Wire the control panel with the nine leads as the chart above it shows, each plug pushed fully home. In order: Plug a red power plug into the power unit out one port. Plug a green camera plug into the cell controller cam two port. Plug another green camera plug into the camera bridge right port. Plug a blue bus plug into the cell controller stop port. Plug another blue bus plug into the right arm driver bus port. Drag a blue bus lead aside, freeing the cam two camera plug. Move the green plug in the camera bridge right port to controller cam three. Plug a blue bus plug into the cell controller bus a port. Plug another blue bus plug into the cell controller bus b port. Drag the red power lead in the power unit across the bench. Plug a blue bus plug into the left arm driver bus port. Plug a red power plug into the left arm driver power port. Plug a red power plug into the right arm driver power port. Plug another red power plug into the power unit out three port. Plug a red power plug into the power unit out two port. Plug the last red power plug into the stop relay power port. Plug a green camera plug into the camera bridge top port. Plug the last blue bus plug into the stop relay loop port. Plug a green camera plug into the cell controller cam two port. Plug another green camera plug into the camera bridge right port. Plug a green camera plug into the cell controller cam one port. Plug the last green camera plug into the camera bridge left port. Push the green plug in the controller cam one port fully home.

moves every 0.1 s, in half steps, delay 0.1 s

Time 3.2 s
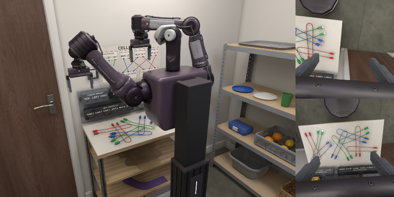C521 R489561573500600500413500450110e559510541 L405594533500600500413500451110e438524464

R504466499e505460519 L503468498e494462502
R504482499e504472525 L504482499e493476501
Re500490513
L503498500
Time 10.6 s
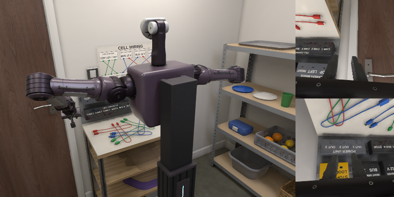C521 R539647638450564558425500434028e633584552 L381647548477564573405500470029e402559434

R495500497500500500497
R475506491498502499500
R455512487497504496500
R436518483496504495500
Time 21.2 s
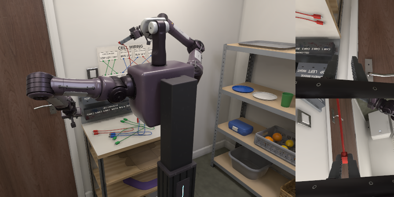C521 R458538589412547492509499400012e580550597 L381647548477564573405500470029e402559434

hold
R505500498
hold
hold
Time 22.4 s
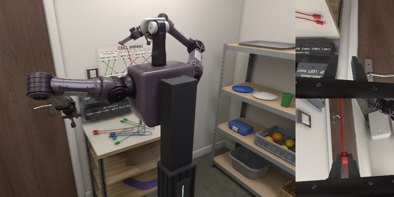C521 R458538588412547492509499400012e580550597 L381647548477564573405500470029e402559434

hold
hold
hold
hold
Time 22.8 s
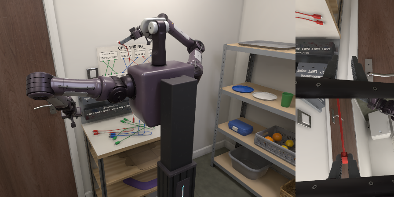C521 R458538588412547492509499400012e580550597 L381647548477564573405500470029e402559434

hold
hold
hold
hold
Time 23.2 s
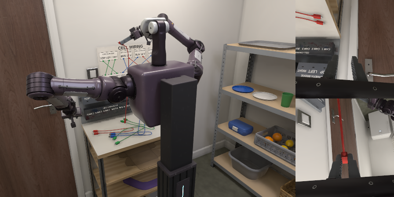C521 R458538588412547492509499400012e580550597 L381647548477564573405500470029e402559434

hold
hold
hold
hold
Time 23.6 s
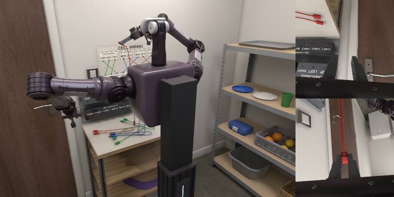C521 R458538588412547492509499400012e580550597 L381647548477564573405500470029e402559434

hold
hold
hold
hold
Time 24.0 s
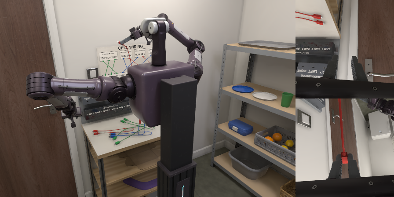C521 R458538588412547492509499400012e580550597 L381647548477564573405500470029e402559434

hold
hold
hold
hold
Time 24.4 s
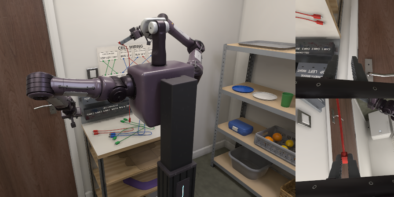C521 R458538588412547492509499400012e580550597 L381647548477564573405500470029e402559434

hold
hold
hold
hold
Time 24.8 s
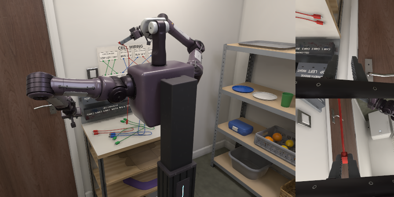C521 R458538588412547492509499400012e580550597 L381647548477564573405500470029e402559434

hold
hold
hold
hold
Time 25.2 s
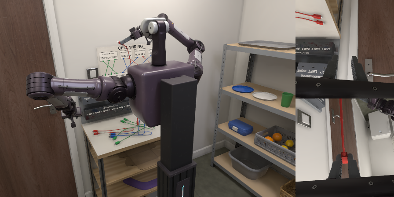C521 R458538588412547492509499400012e580550597 L381647548477564573405500470029e402559434

hold
hold
hold
hold
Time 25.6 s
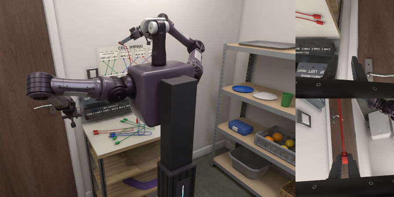C521 R458538588412547492509499400012e580550597 L381647548477564573405500470029e402559434

hold
hold
hold
hold
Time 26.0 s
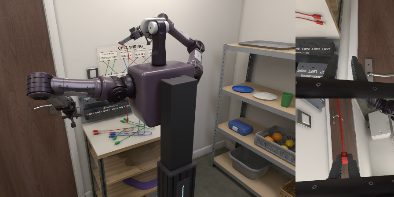C521 R458538588412547492509499400012e580550597 L381647548477564573405500470029e402559434

hold
hold
hold
hold
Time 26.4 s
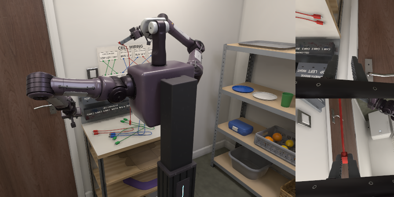C521 R458538588412547492509499400012e580550597 L381647548477564573405500470029e402559434

hold
hold
hold
hold
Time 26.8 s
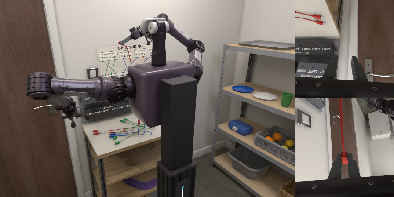C521 R458538588412547492509499400012e580550597 L381647548477564573405500470029e402559434

hold
hold
hold
hold
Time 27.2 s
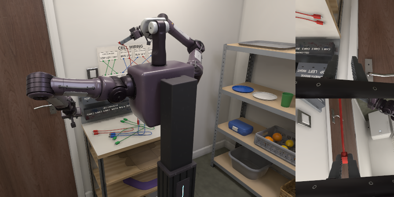C521 R458538588412547492509499400012e580550597 L381647548477564573405500470029e402559434

hold
hold
hold
hold
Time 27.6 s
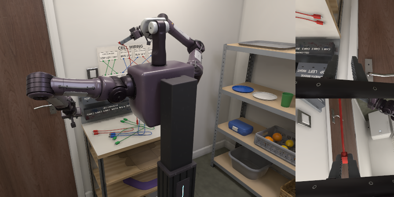C521 R458538588412547492509499400012e580550597 L381647548477564573405500470029e402559434

hold
hold
hold
hold
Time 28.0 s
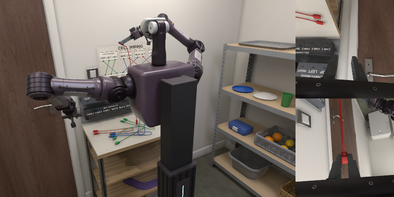C521 R458538588412547492509499400012e580550597 L381647548477564573405500470029e402559434

hold
hold
hold
hold
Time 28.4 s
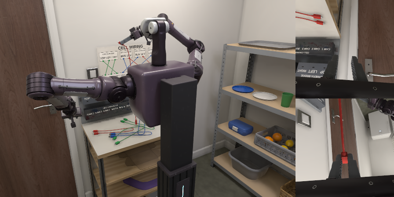C521 R458538588412547492509499400012e580550597 L381647548477564573405500470029e402559434

hold
hold
hold
hold
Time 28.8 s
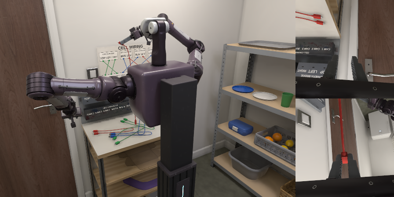C521 R458538588412547492509499400012e580550597 L381647548477564573405500470029e402559434

hold
hold
hold
hold
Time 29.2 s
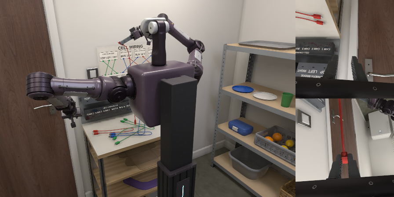C521 R458538588412547492509499400012e580550597 L381647548477564573405500470029e402559434

hold
hold
hold
hold
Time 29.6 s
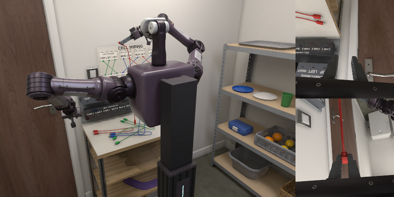C521 R458538588412547492509499400012e580550597 L381647548477564573405500470029e402559434

hold
hold
hold
hold
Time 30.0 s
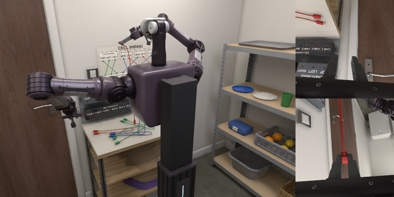C521 R458538588412547492509499400012e580550597 L381647548477564573405500470029e402559434

hold
hold
hold
hold
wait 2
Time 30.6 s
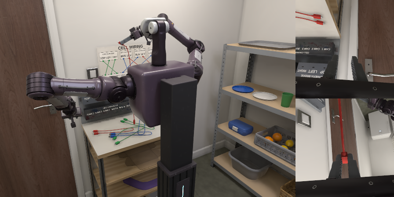C521 R458538588412547492509499400012e580550597 L381647548477564573405500470029e402559434

hold
R505498498
R519500499
R538504498
R557508500
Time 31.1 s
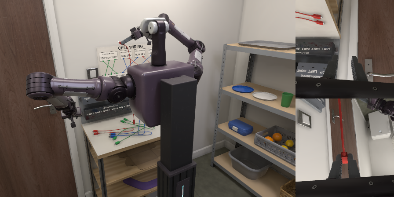C521 R461539588412547492509499400012e583551596 L381647548477564573405500470029e402559434

R569508499
R575508500e561522481
R578510500503500499500e565520474
R578512500
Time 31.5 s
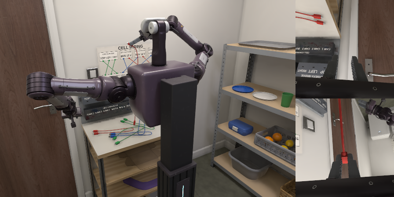C521 R477541589412547493508500400012e597556592 L381647548477564573405500470029e402559434

R578512500
R577514501
R575518505
R566532513499500497500
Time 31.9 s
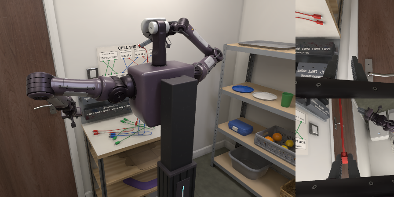C521 R493545590412547493508500400012e610564585 L381647548477564573405500470029e402559434

R558546523501500494500
R550562537500498491500
R546572546500498488500
R544574554501500489500
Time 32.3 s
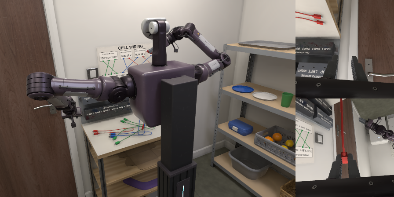C521 R504557598415552492509500400012e618569578 L381647548477564573405500470029e402559434

R544574556502502488500
R544578554501502487500
R539582549501500487500
R534588542502500488500
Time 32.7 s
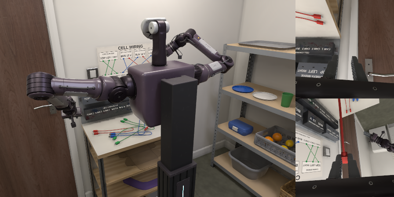C521 R513575610420559493509500400012e621572575 L381647548477564573405500470029e402559434

R528592536502502488500
R524596531501502487500
R520596529501504487500
R513592530502510488500
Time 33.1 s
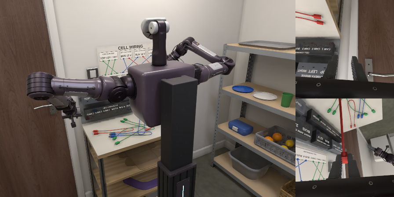C521 R518596618426567494508500400012e622574573 L381647548477564573405500470029e402559434

R504588530501518489500
R493586530500526491500
R484582530500532491500
R479580530499536493500
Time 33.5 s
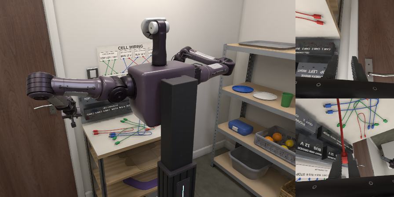C521 R517616625431572507490500401012e622576573 L381647548477564573405500470029e402559434

R478578531499540493500
R476578530499540493500
R476578530498538492500e472508535 Le498504499
R476580530497538494500e466508541
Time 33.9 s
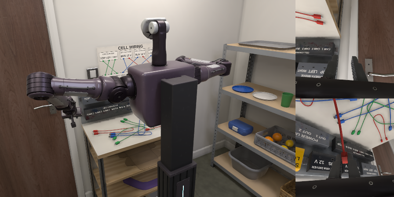C521 R512634632441577524462500408012e618578578 L381647548477564573405500470029e402559434

R478578531498538495500
R478580531497540494500
R476578530497540494500
R476578530496538495500
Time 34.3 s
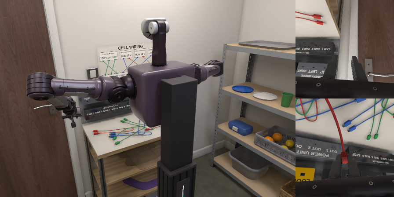C521 R507652640454580538437500422012e608582587 L381647548477564573405500470029e402559434

R478580531494538494500
R477578533494538494500
R475572532496536495500
R474562536496528498500e429526529
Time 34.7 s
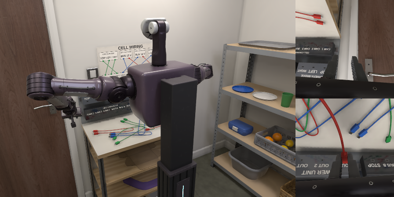C521 R501670647469584545418500443012e594590596 L381647548477564573405500470029e402559434

R475548541498522499500
R475530546498514499500
R475520546
R478510540
